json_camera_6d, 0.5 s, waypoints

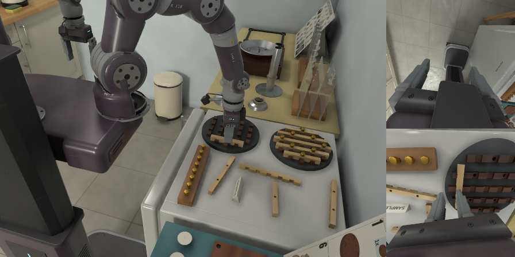R 122 26 1005, -2 78 62, 10 -62 78, 27. L -410 -260 1074, -3 79 62, 96 19 -19, 94. Base. Camera 704, 3 -79 -62
{"right": {"position": [0.122, 0.026, 1.005], "rotation": [-0.995, -0.080, 0.061, 0.098, -0.616, 0.781], "gripper": 0.027}, "left": {"position": [-0.410, -0.260, 1.074], "rotation": [0.269, -0.588, 0.763, 0.963, 0.190, -0.193], "gripper": 0.094}, "base": [0.000, 0.000, 0.000]}

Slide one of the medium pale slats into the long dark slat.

{"right": {"position": [0.110, 0.066, 0.953], "rotation": [-0.884, 0.271, -0.381, -0.466, -0.563, 0.683], "gripper": 0.027}, "left": {"position": [-0.410, -0.260, 1.075], "rotation": [0.269, -0.589, 0.762, 0.963, 0.190, -0.193], "gripper": 0.094}, "base": [0.000, 0.000, 0.000]}
